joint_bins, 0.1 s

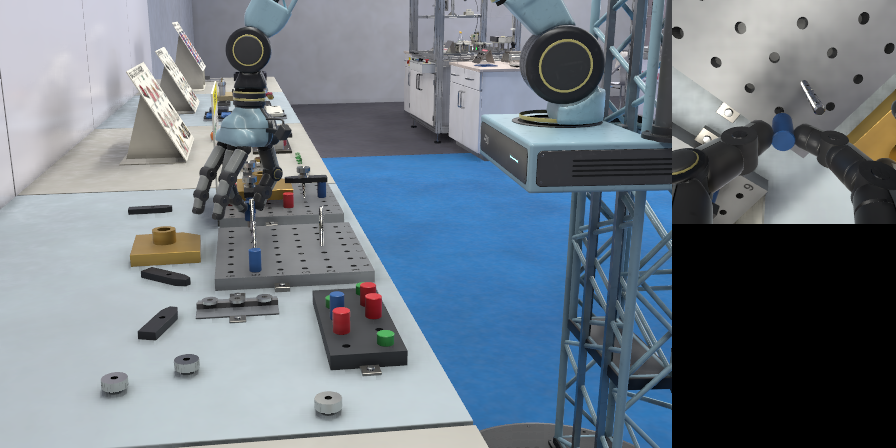R joints 10 31 8 119 -4 28 -42, 630 -21 80, 4 3 -100, 73 68 5, 15, tips 0 -21 176, 30 95 176, 0 17 178, -30 95 176. Torso joints 537. Base. Camera 521 1415 427, -4 -96 -27, -100 4 -1

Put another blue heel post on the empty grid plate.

126 128 127 128 127 128 130 1 128 128 128 128 128 128 128 128 128 128 128 128 128 128 128 128
